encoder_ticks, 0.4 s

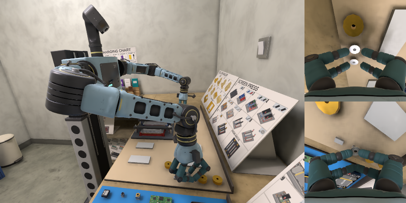R joints 88 56 -110 88 81 -69 5, 516 -350 22, 7 -12 -99, 86 51 0, 10, tips 19 -12 109, 19 14 109, -19 6 107, -19 -6 107. L joints 76 54 -95 80 -92 80 -63, 491 330 12, -14 0 -99, 0 -100 0, 22, tips 19 19 109, 19 -19 109, -19 -19 109, -19 19 109. Torso joints 661. Base. Camera 494 -720 410, -21 93 -29, 98 19 -9
3053,2689,793,3052,2970,1266,2102,10,19,-12,109,19,14,109,-19,6,107,-19,-6,107,2917,2660,968,2962,1004,2957,1327,22,19,19,109,19,-19,109,-19,-19,109,-19,19,109,661,0,0,2048

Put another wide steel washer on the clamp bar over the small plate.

3074,2735,795,3253,2921,1235,2132,0,19,-8,106,19,6,105,-19,2,105,-19,-3,105,2917,2660,968,2963,1004,2956,1328,22,19,18,109,19,-19,109,-19,-19,109,-19,19,109,661,0,0,2048
